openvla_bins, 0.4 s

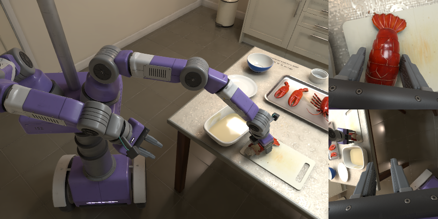R -32 120 761, 62 44 65, -55 84 -4, 30. L 433 153 1107, 37 50 78, 44 65 -62, 65. Camera 930, 0 -69 -72

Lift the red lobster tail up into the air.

128 128 128 128 128 128 81 128 128 128 128 127 128 119
